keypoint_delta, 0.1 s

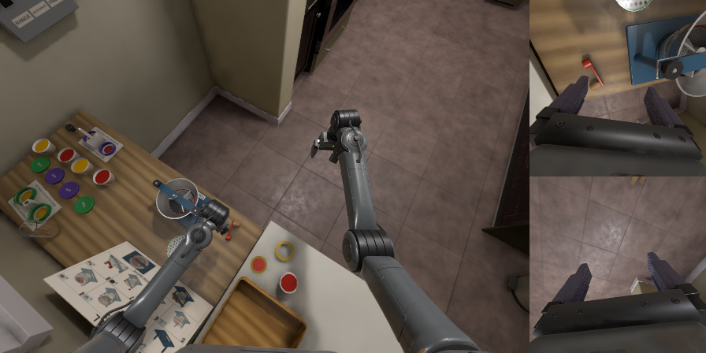R 239 743 383, 0 100 0, -100 0 4, 94. L -191 850 144, -20 98 7, -59 -17 79, 94. Base. Camera 1013, 0 93 36, 100 0 0

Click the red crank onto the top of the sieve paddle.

R500500500 L516507493463491466522505537 B500500500
